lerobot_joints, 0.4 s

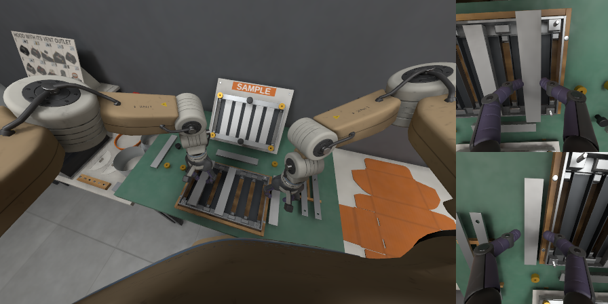R joints 88 29 -116 127 -69 -18 119, 256 -218 48, -1 0 -100, 39 92 0, 38, tips 0 -28 146, 0 27 146. L joints 90 -7 -112 74 -71 9 57, 360 51 63, -7 4 -100, 42 91 0, 25, tips 0 21 145, 0 -21 146. Torso joints 598. Base. Camera 90 -11 598, 58 -8 -81, -14 -99 0
{"right_j1.pos": 88.1, "right_j2.pos": 29.1, "right_j3.pos": -116.3, "right_j4.pos": 127.5, "right_j5.pos": -68.7, "right_j6.pos": -17.7, "right_j7.pos": 118.6, "right_grip.pos": 30, "right_thumb_x.pos": 0.0, "right_thumb_y.pos": -27.8, "right_thumb_z.pos": 145.7, "right_index_x.pos": 0.0, "right_index_y.pos": 27.1, "right_index_z.pos": 146.4, "left_j1.pos": 89.7, "left_j2.pos": -7.1, "left_j3.pos": -112.0, "left_j4.pos": 74.3, "left_j5.pos": -71.2, "left_j6.pos": 8.6, "left_j7.pos": 57.4, "left_grip.pos": 20, "left_thumb_x.pos": 0.0, "left_thumb_y.pos": 20.8, "left_thumb_z.pos": 145.1, "left_index_x.pos": 0.0, "left_index_y.pos": -21.1, "left_index_z.pos": 145.8, "t1.pos": 598.3, "forward.pos": 0.0, "left.pos": 0.0, "turn_left.pos": 0.0}

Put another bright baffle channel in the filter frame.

{"right_j1.pos": 89.0, "right_j2.pos": 25.9, "right_j3.pos": -116.9, "right_j4.pos": 125.2, "right_j5.pos": -72.0, "right_j6.pos": -14.1, "right_j7.pos": 120.2, "right_grip.pos": 30, "right_thumb_x.pos": 0.0, "right_thumb_y.pos": -27.2, "right_thumb_z.pos": 145.7, "right_index_x.pos": 0.0, "right_index_y.pos": 27.0, "right_index_z.pos": 146.4, "left_j1.pos": 89.1, "left_j2.pos": -7.2, "left_j3.pos": -112.4, "left_j4.pos": 73.2, "left_j5.pos": -71.0, "left_j6.pos": 9.0, "left_j7.pos": 57.1, "left_grip.pos": 8, "left_thumb_x.pos": 0.0, "left_thumb_y.pos": -4.1, "left_thumb_z.pos": 133.8, "left_index_x.pos": 0.0, "left_index_y.pos": 14.7, "left_index_z.pos": 127.3, "t1.pos": 598.3, "forward.pos": 0.0, "left.pos": -0.1, "turn_left.pos": 0.0}
